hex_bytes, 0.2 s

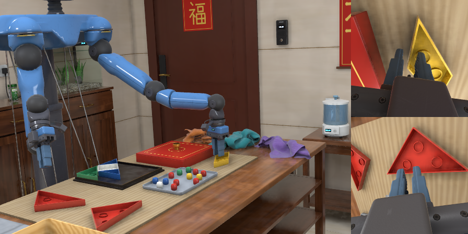R -478 417 1559, 16 88 -45, -77 39 50, 13. L 158 526 1982, 0 100 0, 60 0 -80, 22. Base. Camera 1386, -1 18 98, 100 6 0

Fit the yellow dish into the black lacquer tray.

800800800800800800DBE7FA7FB84B800800800FF5800800800
